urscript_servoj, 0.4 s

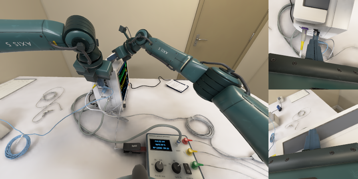R joints 94 2 -69 52 -74 52 -28, 613 159 276, 27 84 -48, 95 -30 0, 0. L joints 127 41 -103 116 -88 88 68, 452 163 220, 46 12 -88, -5 -99 -16, 0. Torso joints 226. Base. Camera 116 4 422, 82 4 -56, 5 -100 0
servoj([1.6431, 0.0268, -1.2085, 0.9046, -1.2946, 0.9148, -0.4802]) # right
rq_move(255) # right
servoj([2.2181, 0.7189, -1.7911, 2.0292, -1.5336, 1.5307, 1.1793]) # left
rq_move(255) # left
set_torso([0.226])
set_base([0.000, 0.000, 0.0000])

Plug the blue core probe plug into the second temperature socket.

servoj([1.6360, 0.0126, -1.2222, 0.8780, -1.2975, 0.9348, -0.4884]) # right
servoj([2.1621, 0.7972, -1.7594, 2.0216, -1.4347, 1.4779, 1.1684]) # left
set_base([0.000, 0.000, 0.0001])
